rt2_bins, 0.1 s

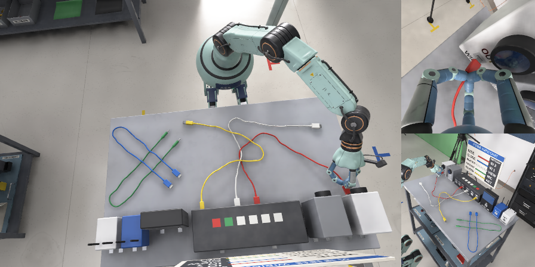R 710 304 37, 68 -2 -74, 24 -94 25, 1, tips 0 -9 132, 5 3 130, -8 7 133. Base. Camera 832 -162 948, -39 -2 -92, 10 99 -7

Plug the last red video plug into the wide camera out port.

0 128 128 127 128 128 128 255 128 128 128 128 128 128 128 128 128 128 128 128
